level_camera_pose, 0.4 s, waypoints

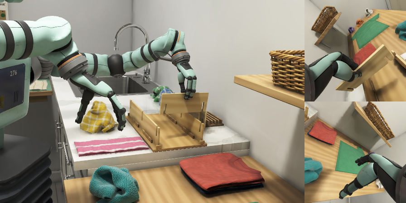R -106 241 681, 0 100 0, 97 0 -23, 81, tips 13 -10 103, 18 89 104, 3 90 105. L 124 278 1080, 0 100 -1, -57 1 82, 0, tips 13 -33 104, 18 -44 105, 8 -46 106. Base. Camera 443, 1 27 96, 100 -3 0
R473560420500600500597500477081t500500500i500500500m500500500 L531570520500600499443501582000t500500500i500500500m500500500 B500500500

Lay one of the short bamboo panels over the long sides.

L527569510500600499464501593000t506468481i498520488m496514492
